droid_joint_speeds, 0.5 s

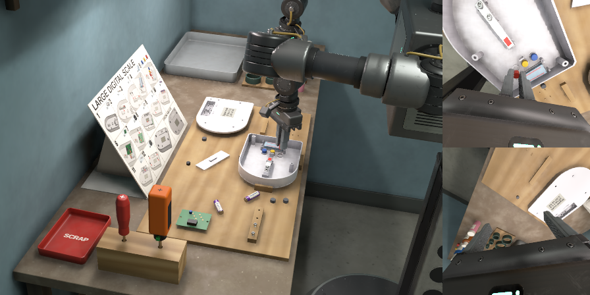R joints 119 38 -122 128 -71 3 -145, 450 -291 199, 11 -9 -99, 64 77 0, 110. L joints 91 -4 -109 105 -71 -3 57, 398 -11 67, 0 0 -100, 63 -78 0, 12. Torso joints 786. Base. Camera 311 1420 936, 16 -83 -53, -98 -21 5

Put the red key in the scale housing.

[0.00, 0.00, 0.00, 0.00, 0.00, 0.00, 0.00, 0.00, -0.02, 0.00, -0.01, -0.01, 0.01, -0.02, -0.01, 1.00, 0.000, 0.000, 0.000, 0.000]
